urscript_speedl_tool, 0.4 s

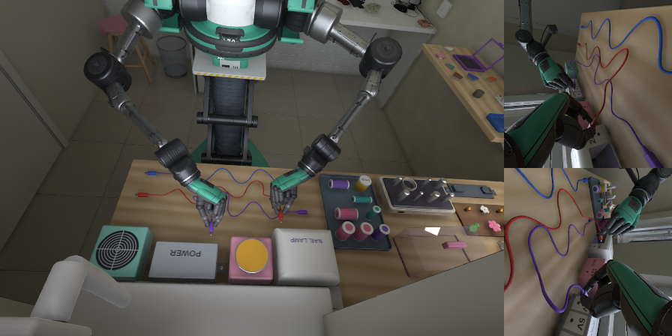R -50 662 292, 1 76 -65, 100 1 2, 0, tips 15 36 123, 16 57 125, 7 45 63, -10 42 56, -22 42 50. L 149 660 338, 0 76 -65, 100 0 0, 0, tips 15 -37 123, 16 -57 125, 7 -45 63, -10 -42 56, -22 -41 51. Base. Camera 730, 8 80 59, 100 -9 0

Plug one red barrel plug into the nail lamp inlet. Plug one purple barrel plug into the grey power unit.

speedl(in_tool([-0.005, 0.004, 0.005, -0.04, 0.01, -0.03]), a=5) # right
rq_move(255) # right
set_thumb([0.000, 0.000, 0.000]) # right
set_index([0.000, 0.000, 0.000]) # right
set_middle([0.000, 0.000, 0.000]) # right
set_ring([0.000, 0.000, 0.000]) # right
set_little([0.000, 0.000, 0.000]) # right
speedl(in_tool([-0.001, -0.003, 0.001, 0.05, 0.00, 0.05]), a=5) # left
rq_move(255) # left
set_thumb([0.000, 0.000, 0.000]) # left
set_index([0.000, 0.000, 0.000]) # left
set_middle([0.000, 0.000, 0.000]) # left
set_ring([0.000, 0.000, 0.000]) # left
set_little([0.000, 0.000, 0.000]) # left
set_base([0.000, 0.000, 0.000])
